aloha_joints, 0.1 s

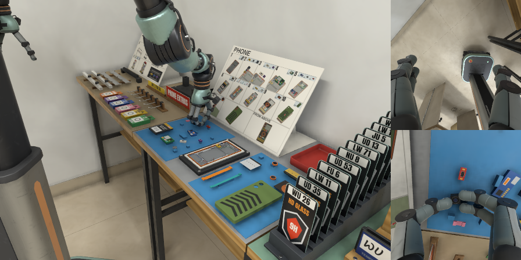R joints 13 17 58 17 -72 -155, 457 -384 788, 0 0 -100, -83 56 0, 10, tips 0 -14 130, 12 13 131, -12 13 131. L joints 13 20 103 21 -115 95, 469 332 1027, 0 0 -100, 0 -100 0, 126, tips 0 75 145, 12 -74 147, -12 -74 147. Torso joints 890. Base. Camera -541 -486 1283, 88 11 -46, 12 -99 0
[0.235, 0.345, 1.792, 0.374, -2.012, 1.653, 1.00, 0.000, 0.075, 0.145, 0.012, -0.074, 0.147, -0.012, -0.074, 0.147, 0.226, 0.289, 1.016, 0.296, -1.261, -2.706, 0.08, 0.000, -0.014, 0.130, 0.012, 0.013, 0.131, -0.012, 0.013, 0.131, 0.890, 0.000, 0.000, 0.000]

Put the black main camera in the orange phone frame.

[0.235, 0.346, 1.793, 0.375, -2.013, 1.654, 1.00, 0.000, 0.075, 0.145, 0.012, -0.074, 0.147, -0.012, -0.074, 0.147, 0.219, 0.292, 1.033, 0.298, -1.273, -2.702, 0.00, 0.000, -0.012, 0.128, 0.012, 0.010, 0.130, -0.012, 0.011, 0.129, 0.890, 0.000, 0.000, 0.000]
